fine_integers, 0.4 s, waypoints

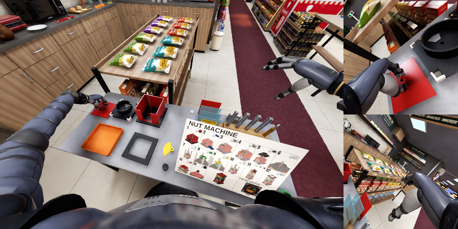R 459 -371 383, 52 24 -82, 74 35 57, 96, tips 15 -12 123, 21 106 124, 4 106 125, -13 107 122, -28 104 102. L 657 474 28, -1 0 -100, -96 27 1, 19, tips 16 -28 124, 24 -62 126, 6 -62 125, -10 -43 56, -22 -42 51. Base. Head -1 53. Camera 124 -2 644, 60 -1 -80, -2 -100 0
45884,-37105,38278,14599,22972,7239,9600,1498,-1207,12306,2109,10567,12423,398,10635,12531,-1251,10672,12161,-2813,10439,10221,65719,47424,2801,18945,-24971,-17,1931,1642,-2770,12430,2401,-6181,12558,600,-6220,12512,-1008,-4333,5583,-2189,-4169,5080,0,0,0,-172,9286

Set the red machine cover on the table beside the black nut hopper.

45910,-37082,38261,14600,22974,7236,9600,1492,-1200,12307,2112,10562,12425,393,10631,12533,-1256,10666,12164,-2816,10434,10224,65720,47481,2662,18949,-24963,-43,2479,1693,-2418,12445,2401,-6506,12562,624,-6533,12528,-1000,-4291,5581,-2123,-4089,5159,-1,0,-1,-172,9286
